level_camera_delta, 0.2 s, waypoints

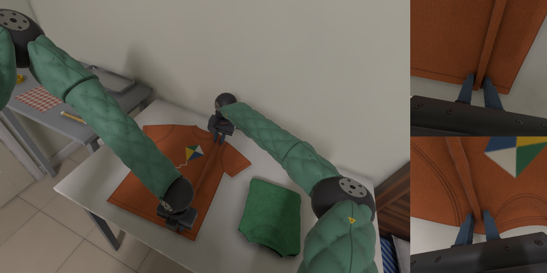R 124 697 661, 0 100 0, -93 0 36, 20. L -29 697 269, 0 100 0, 93 0 -36, 21. Base. Camera 711, 6 71 70, 100 -9 0

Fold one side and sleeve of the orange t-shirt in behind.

R500502500500500500499 L500502500500500500496 B500500500
